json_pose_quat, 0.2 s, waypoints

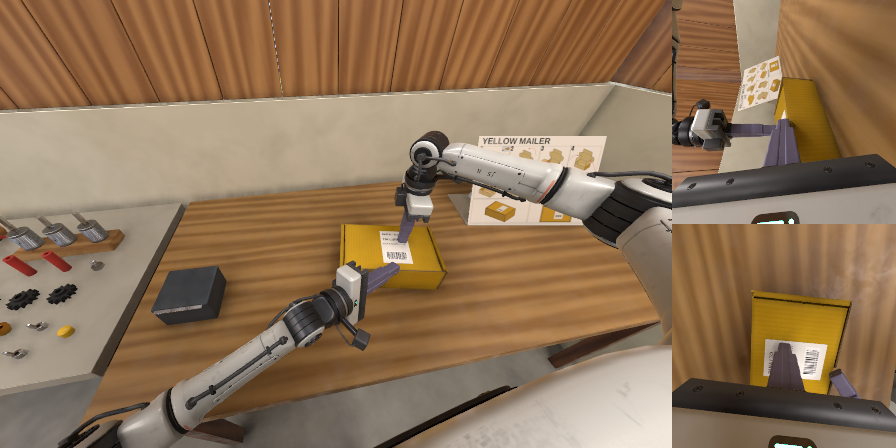R 497 -348 97, 1 -1 -100, -91 41 -2, 0. L 415 -269 96, 32 -93 -20, -27 11 -96, 0. Base. Head -19 43. Camera 148 -27 552, 69 -24 -68, -33 -94 0
{"right": {"position": [0.497, -0.348, 0.097], "rotation": [0.004, -0.542, 0.840, -0.006], "gripper": 0.000}, "left": {"position": [0.415, -0.269, 0.096], "rotation": [0.036, -0.212, 0.744, -0.632], "gripper": 0.000}, "base": [0.000, 0.000, 0.000], "head": [-0.335, 0.747]}

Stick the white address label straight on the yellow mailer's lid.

{"right": {"position": [0.464, -0.334, 0.092], "rotation": [-0.002, -0.543, 0.840, 0.000], "gripper": 0.001}, "left": {"position": [0.416, -0.269, 0.088], "rotation": [0.034, -0.215, 0.749, -0.625]}}
